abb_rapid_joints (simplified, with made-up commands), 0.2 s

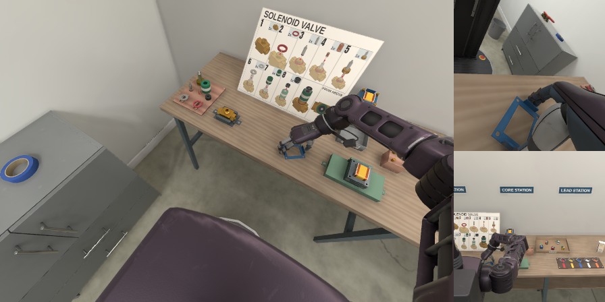R joints 80 18 -105 63 130 -68 -95, 491 -7 714, 0 0 -100, -59 81 0, 81, tips 12 -8 104, 20 87 105, 6 87 105, -8 34 55, -18 33 50. Torso joints 532. Base. Camera 108 34 1235, 42 26 -87, 53 -85 0
MoveAbsJ [80.2,18.3,-105.2,62.9,129.5,-67.9,-95.4], v10, fine, tool0;
g_MoveTo 80.6;
Set_thumb [12.5,-7.9,103.5];
Set_index [20.2,87.0,105.0];
Set_middle [5.5,86.8,105.2];
Set_ring [-8.5,33.5,55.3];
Set_little [-18.0,33.0,50.1];
Set_torso [531.5];
Set_base [0.0,0.0,0.0];

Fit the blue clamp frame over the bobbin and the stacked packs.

MoveAbsJ [80.1,18.3,-105.3,63.2,129.4,-67.7,-95.3], v10, fine, tool0;
g_MoveTo 80.0;
Set_thumb [12.4,-7.9,103.3];
Set_index [20.1,87.1,105.4];
Set_middle [5.5,87.3,105.0];
Set_ring [-8.5,33.5,54.9];
Set_little [-17.8,33.0,49.6];
Set_base [0.1,0.0,0.0];
